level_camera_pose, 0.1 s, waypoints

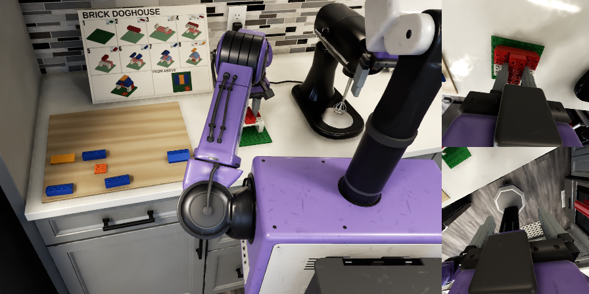R 392 468 700, 0 100 0, 100 0 4, 94. L 135 726 919, 0 100 0, 97 0 26, 30. Base. Camera 795, 5 69 72, 100 -7 0
R598617425500600500600500504094 L534682480500600500597500526030 B500500500

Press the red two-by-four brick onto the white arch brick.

L534686480500600500597500525000
